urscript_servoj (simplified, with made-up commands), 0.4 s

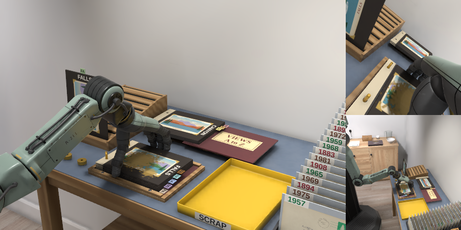R joints -34 5 111 7 -79 -11, 483 327 29, 1 1 -100, 70 72 2, 115, tips 21 -27 140, 28 138 141, 5 138 143, -16 138 138. Torso joints 625. Base. Camera 394 -822 666, 14 90 -41, 99 -17 -2
servoj([-0.5952, 0.0904, 1.9425, 0.1267, -1.3797, -0.1854])
rq_move(0)
set_thumb([0.021, -0.027, 0.140])
set_index([0.028, 0.138, 0.141])
set_middle([0.005, 0.138, 0.143])
set_ring([-0.016, 0.138, 0.138])
set_torso([0.625])
set_base([0.000, 0.000, 0.0000])

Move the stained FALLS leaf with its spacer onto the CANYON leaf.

servoj([-0.5954, 0.1006, 1.9512, 0.1265, -1.4048, -0.1848])
set_thumb([0.018, -0.023, 0.141])
set_index([0.028, 0.128, 0.146])
set_middle([0.005, 0.133, 0.144])
set_ring([-0.016, 0.137, 0.138])
set_base([0.000, 0.000, 0.0005])
